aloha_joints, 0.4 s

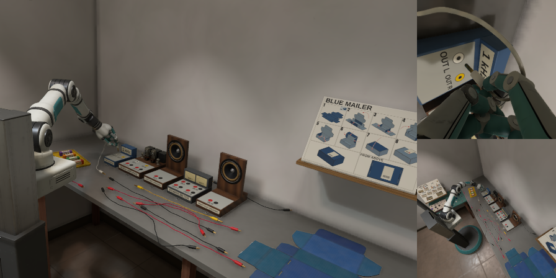R joints -24 65 61 -58 49 132, 826 166 125, 54 -46 -71, 14 -78 61, 18, tips 0 21 113, 8 -5 143, -15 -16 85, -6 5 142, -16 -5 147. Torso joints 704. Base. Camera -771 -934 787, 91 29 -30, 33 -94 9
[-0.419, 1.128, 1.060, -1.013, 0.853, 2.311, 0.11, 0.000, 0.021, 0.113, 0.008, -0.005, 0.143, -0.015, -0.016, 0.085, -0.006, 0.005, 0.142, -0.016, -0.005, 0.147, 0.704, 0.000, 0.000, 0.000]

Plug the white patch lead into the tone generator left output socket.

[-0.413, 1.136, 1.055, -1.007, 0.838, 2.359, 0.12, 0.000, 0.028, 0.100, -0.003, 0.002, 0.135, -0.012, -0.017, 0.093, 0.003, -0.003, 0.134, -0.016, -0.005, 0.147, 0.704, 0.000, 0.000, 0.000]
